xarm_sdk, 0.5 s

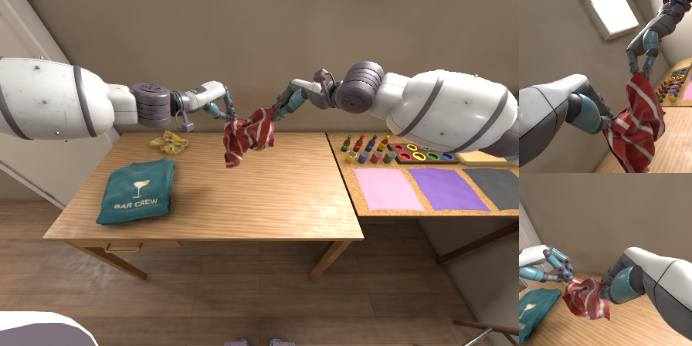R 655 -56 1209, 5 64 -76, 99 10 14, 0, tips 22 52 154, 32 66 156, 6 60 154. L 687 102 1193, 43 -37 -82, -63 53 -57, 0, tips 22 -48 154, 32 -61 154, 7 -60 154. Base. Head 0 49. Camera 105 0 1546, 66 0 -75, 0 -100 0
right.set_servo_cartesian([655.2, -56.0, 1209.3, 169.5, -39.1, 102.3])
right.set_gripper_position(0)
right.move_thumb(22.0, 52.0, 153.8)
right.move_index(31.7, 65.8, 155.7)
right.move_middle(6.2, 59.7, 153.8)
left.set_servo_cartesian([687.3, 101.8, 1192.7, -145.2, -0.2, -130.1])
left.set_gripper_position(0)
left.move_thumb(21.9, -47.8, 153.9)
left.move_index(31.6, -60.9, 154.5)
left.move_middle(7.5, -59.7, 154.1)
base.move(0.0, 0.0, 0.0)
head.move(0.1, 48.6)

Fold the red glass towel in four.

right.set_servo_cartesian([656.4, -54.7, 1208.9, 169.6, -39.1, 102.3])
right.move_thumb(25.3, 85.0, 138.8)
right.move_index(28.2, 42.0, 145.2)
right.move_middle(6.9, 50.4, 148.9)
left.set_servo_cartesian([687.0, 101.2, 1193.1, -145.2, -0.2, -130.2])
left.move_thumb(25.2, -80.9, 139.5)
left.move_index(28.4, -41.3, 145.6)
left.move_middle(6.5, -50.4, 149.1)
base.move(0.0, 0.1, 0.0)
